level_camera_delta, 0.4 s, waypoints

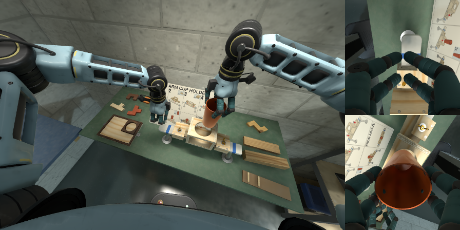R 159 320 290, 0 100 1, 17 0 -98, 57, tips 19 -35 131, 19 37 131, -19 37 131, -19 -35 131. L -55 444 325, 0 100 0, 32 0 95, 2, tips 19 9 130, 19 -8 128, -19 -9 129, -19 10 129. Base. Camera 696, 0 79 62, 100 0 0

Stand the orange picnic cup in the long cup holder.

R486520492499497501485t500511498i500483498m500483497r500516497 L500500501500500500499t500472480i500536469m500537468r500462468
